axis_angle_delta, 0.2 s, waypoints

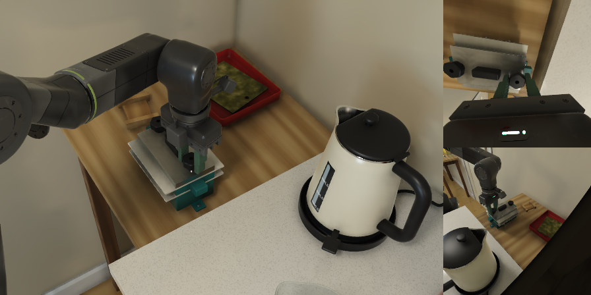R 394 -414 120, 0 0 -100, -86 -52 0, 33. Camera -223 -273 838, 65 -21 -73, -28 -96 3

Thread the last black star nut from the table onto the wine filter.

position: -0.1 0.0 -0.7; rotation: 0.00 0.00 -1.00 37.1; gripper: 2.5
